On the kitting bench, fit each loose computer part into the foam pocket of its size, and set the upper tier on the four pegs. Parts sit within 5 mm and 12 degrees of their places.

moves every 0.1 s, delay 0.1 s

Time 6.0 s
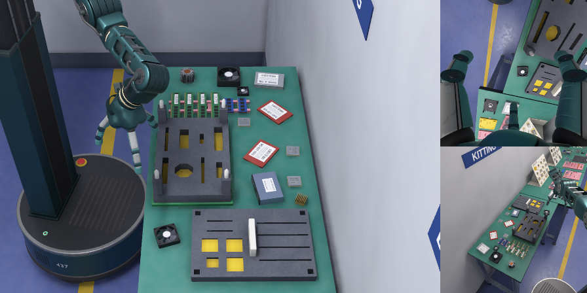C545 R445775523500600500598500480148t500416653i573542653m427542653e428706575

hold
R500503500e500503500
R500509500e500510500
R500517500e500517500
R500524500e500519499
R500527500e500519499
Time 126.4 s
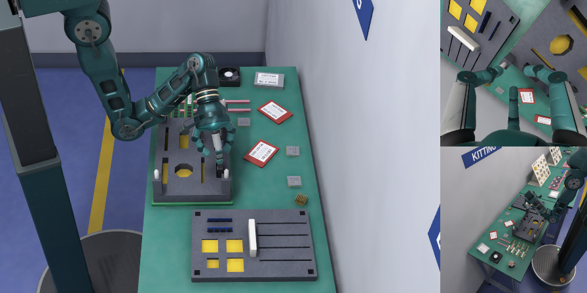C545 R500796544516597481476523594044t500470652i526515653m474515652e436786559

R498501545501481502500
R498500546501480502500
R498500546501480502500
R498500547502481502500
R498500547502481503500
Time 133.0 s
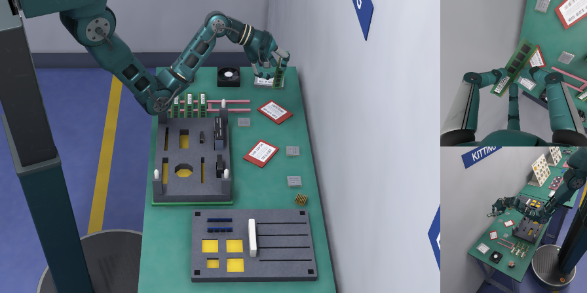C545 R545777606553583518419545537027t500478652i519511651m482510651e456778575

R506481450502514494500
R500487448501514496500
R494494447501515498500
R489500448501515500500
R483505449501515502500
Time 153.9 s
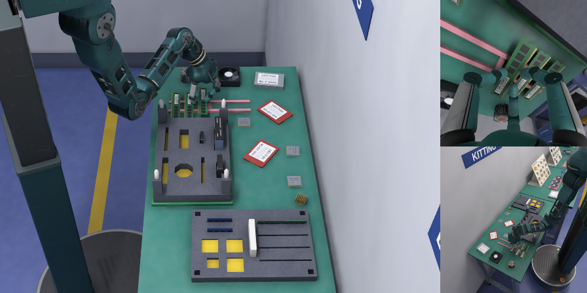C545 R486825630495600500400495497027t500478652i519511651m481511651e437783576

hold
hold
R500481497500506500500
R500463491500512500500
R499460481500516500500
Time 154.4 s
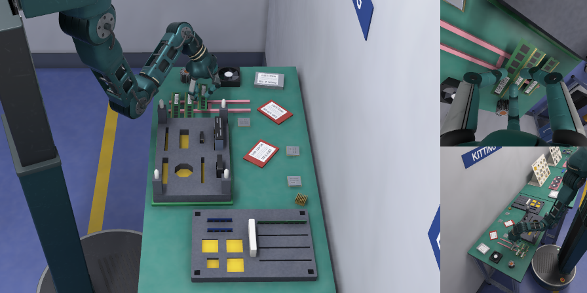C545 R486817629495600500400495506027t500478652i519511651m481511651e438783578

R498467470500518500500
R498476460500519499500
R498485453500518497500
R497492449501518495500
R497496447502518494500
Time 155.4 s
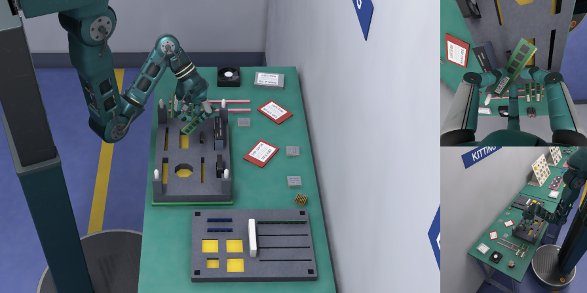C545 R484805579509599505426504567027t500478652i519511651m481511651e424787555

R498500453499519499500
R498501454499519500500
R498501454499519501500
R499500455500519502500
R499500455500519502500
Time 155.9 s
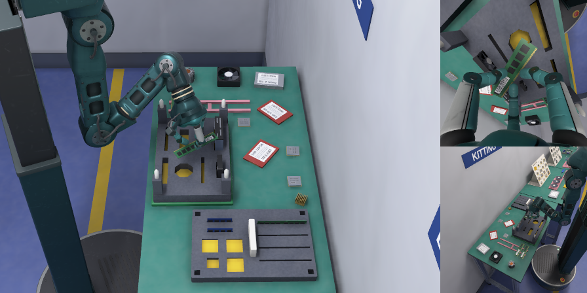C545 R483805554510600502454503589027t500478652i519511651m481511651e418787553

R499501456500519502500
R499503457500519503500
R499508462501519504500
R500515468503517505500
R500526479503514505500
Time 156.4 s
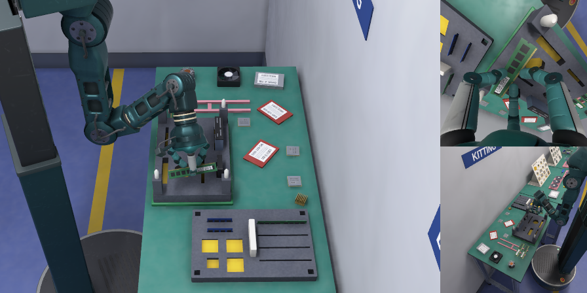C545 R482809533504600504487497599027t500478652i519511651m481511651e423787555

R500533489503512505500
R500532496
R500525499
R500516500
R500509500
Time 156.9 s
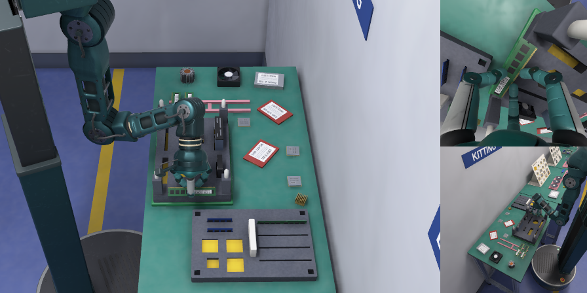C545 R482823530500600506497494600026t500478652i519511651m482511651e421787555

Rt500500499i501500500m499500500
Rt500494500i505503501m495503501
Rt500491501i508505502m492505502
Rt500490502i509505502m491505502
Rt500492502m492504502
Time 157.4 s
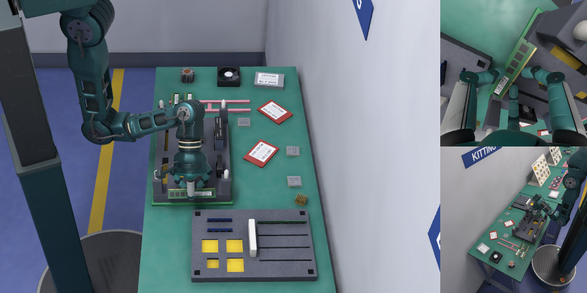C545 R482824530500600506498494600038t500471652i523513651m477513651e420787555

Rt500497501i507504502m493504502
Rt500500499m493504501
Rt500501499i505503501
Rt500501500i505503501m495503501
hold
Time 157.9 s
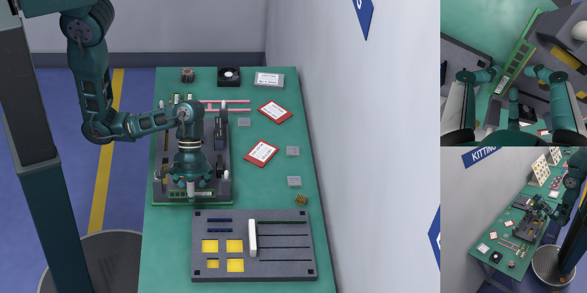C545 R482824530500600506497494600048t500468652i527516652m471517652e420787555

hold
R500495499505500500500t500505500i498499501m503498501
R500490497510500500500i497498501
R500491495513500501500t500505500i495497500m505497500
R500495494515500501500i495497499m506497499
R500498493516500501500t500504499i495497498m506497498
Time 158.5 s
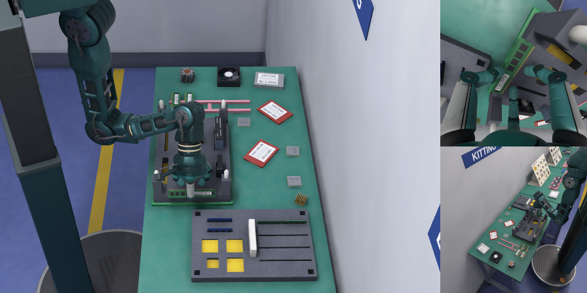C545 R482821529499598521498479598040t500474653i525514653m474515653e426787554

R501499492517500500500t500501500i498499500m503498500
R501501492516499499500
R500504492516499499500i500500501
R500508494514500500500t500499500
R500511496511500501500
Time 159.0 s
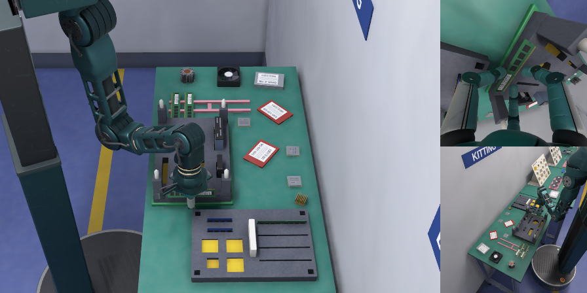C545 R482822526500586550497450586034t500475653i522513653m478513653e433786548

R500510500
R500507504
R499504507
R499502508
R500499507493500500500
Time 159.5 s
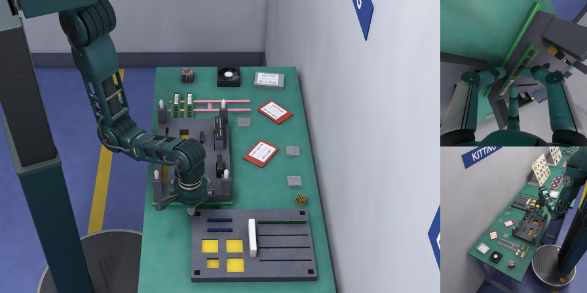C545 R482825527499582557497443582034t500475652i522513652m478513653e433786548

R500496506487500500500m500500499
R500494506484500500500
R500494506484500500500
R500494506484500499500
R500496506484500499500m500500501
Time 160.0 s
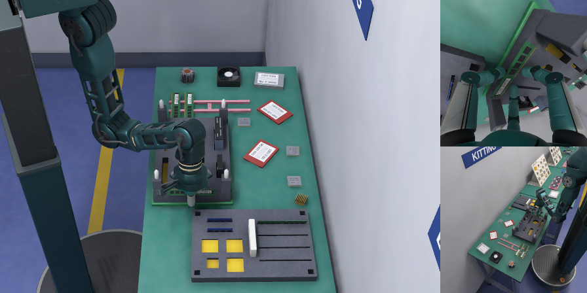C545 R482823530499594535497465594034t500474652i522513653m478513652e426787554

R500497507484500500500
R500497507485500500500
R499498508485500499500
R500499507486500499500t500503500i497498500m503498500
R500498504491500500500t500508500i492496500m505497500
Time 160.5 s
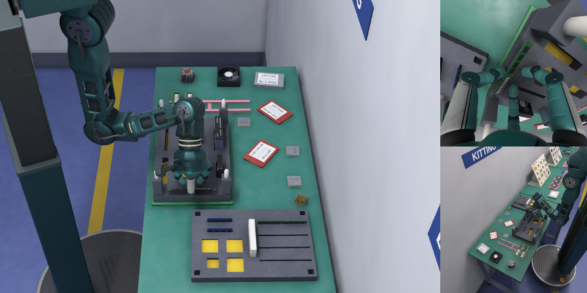C545 R482821533500600505497495600034t500474652i522513653m478513653e420787555

R500497501t500510500i495497500m505497500
R500496500t500505500i495497500m505497500
R500496500t500504500i496498500m505497500
Rt500503499i495497498m505497498
Rt500502500i498499500m503498500
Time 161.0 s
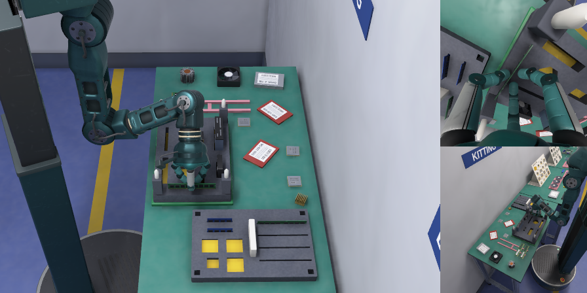C545 R482820533500600500497500600017t500484653i514508653m485508653e421787555

Rt500502499i496498498m504498498
Rt500505498i493496497m507496497
Rt500504500i497498500m503498500
Ri498499501m502499501
Rt500497501i499499502m501499502
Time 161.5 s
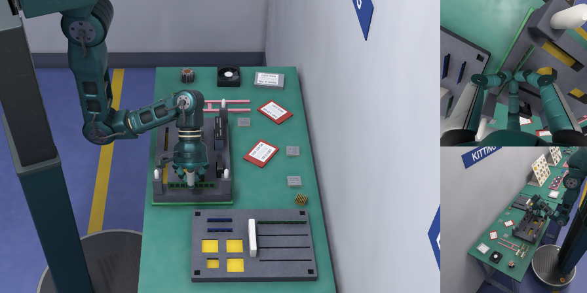C545 R482819533500600500497500600005t500488652i509505651m491505651e421787555

Ri497498501m503498501
Ri496498500m504498500
Rt500501500
Rt500506498i495497496m505497496
Rt500509496i490495493m510494493
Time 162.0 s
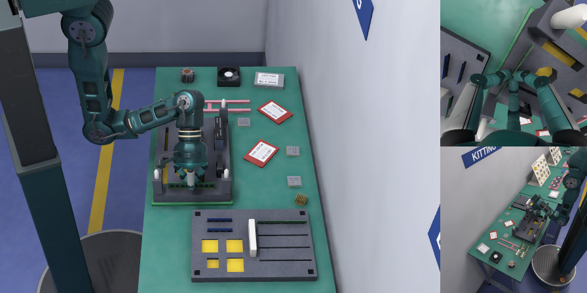C545 R482820533500600500497500600004t500485653i507504653m493504653e421787555

R500499500t500511495i488493491m512493491
R500497500i488493493
R500492500499500499500t500509496
R500478500497498496500
R499463500494495493500
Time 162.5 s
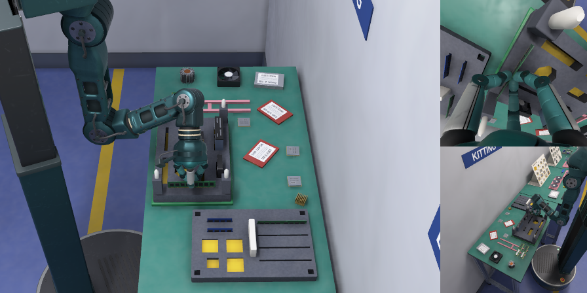C545 R482817533501600499496501600001t500488652i506504652m494503652e421787555

R500454497491493492500
R504455492490493493500
R519467483493497496500
R534480474498501500500
R544490470503503504500
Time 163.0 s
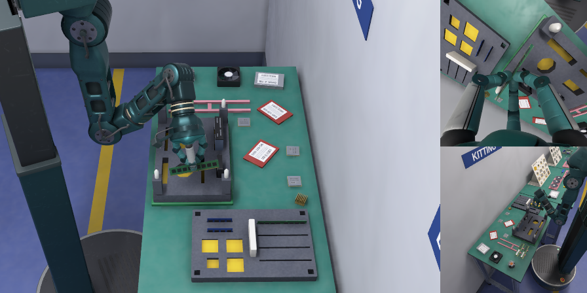C545 R487796528513598486489515598001t500488652i506504652m494503652e433787554

R548496470505504505500
R548499472506504505500
R547500473507505504500
R548501475506505504500
R549503476505504504500
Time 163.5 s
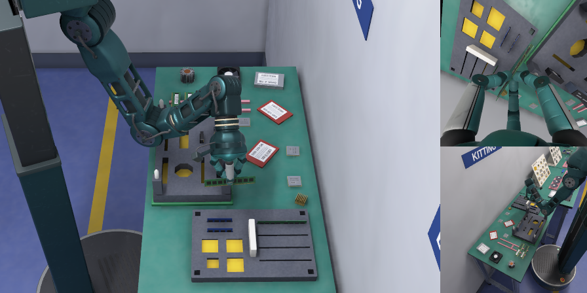C545 R513795512503600497496503600001t500488652i506503652m494503652e463777544

R549508477
R548514478
R544522481
R539530485
R528539491
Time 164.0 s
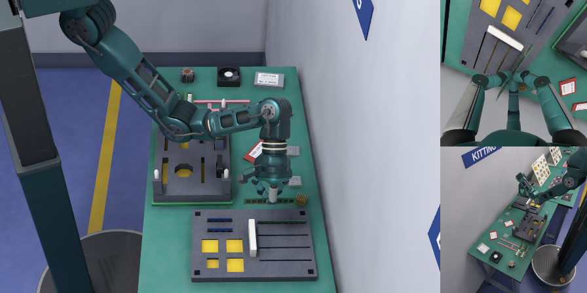C545 R538802501499600501498499600001t500488652i506503652m494503652e479764537

R517544496
R508538499
R502528501
R500516502
hold
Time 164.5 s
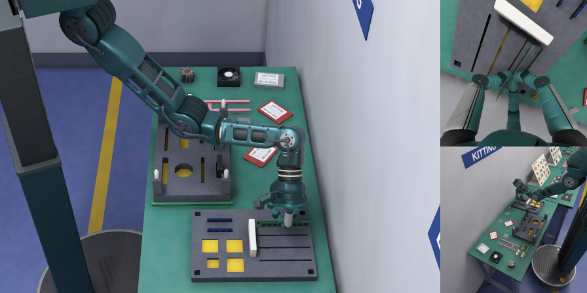C545 R544820499500600500498500600001t500488652i506504652m494503652e481762536

hold
R500500500500501500500
hold
R500500500
hold
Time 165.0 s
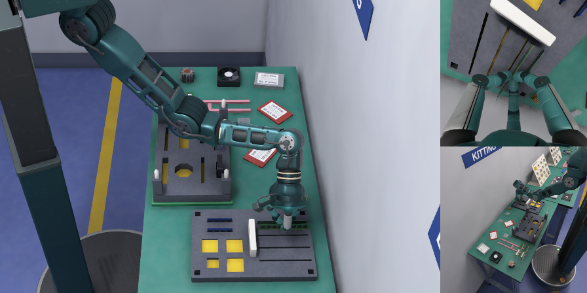C545 R544821499500600500499500600001t500488652i506503652m494503652e481762536

R499500501497499500500
R499500501495498499500
R500502500496499499500
R500504498
R500505497
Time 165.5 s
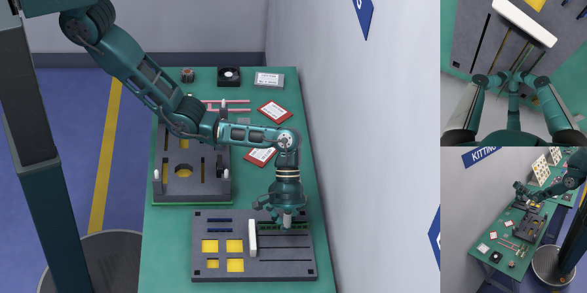C545 R544822499501600495497505600001t500488652i506504652m494503652e480764538

R500505497
R500505498
R500504499
R500505500
R500505501
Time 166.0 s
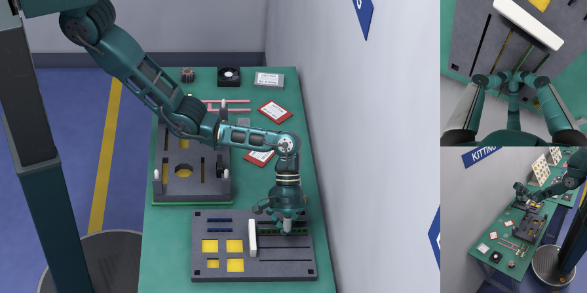C545 R544824498501600495497505600001t500488652i506504652m494503652e480763537

R500505501
R500505501
R500504501
R500503500
R500503500
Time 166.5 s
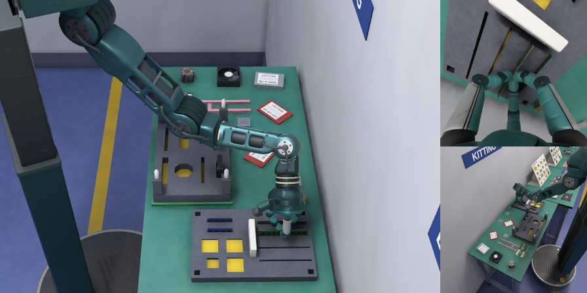C545 R544827498501600495497505600001t500488652i506504652m494503652e480763537

R500502499
hold
R500500498
hold
R500501499m511493493
